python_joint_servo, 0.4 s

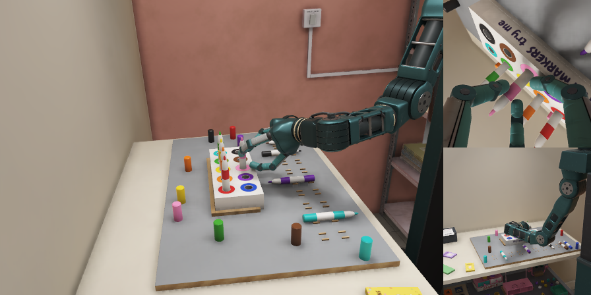R joints -11 20 72 -78 -93 -40, 590 -112 101, 60 -58 -55, 48 81 -34, 32, tips 0 -21 152, 25 15 153, -19 11 153. Torso joints 701. Camera 947 638 498, -32 -85 -41, -93 38 -6
arm.servo_j([-0.195, 0.351, 1.264, -1.369, -1.619, -0.706])
arm.gripper.move(0.032)
arm.move_thumb(0.000, -0.021, 0.152)
arm.move_index(0.025, 0.015, 0.153)
arm.move_middle(-0.019, 0.011, 0.153)
torso.move(0.701)

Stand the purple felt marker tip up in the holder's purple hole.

arm.servo_j([-0.235, 0.313, 1.406, -1.338, -1.689, -0.854])
arm.gripper.move(0.033)
arm.move_thumb(0.000, -0.024, 0.153)
arm.move_index(0.021, 0.012, 0.153)
arm.move_middle(-0.021, 0.013, 0.153)
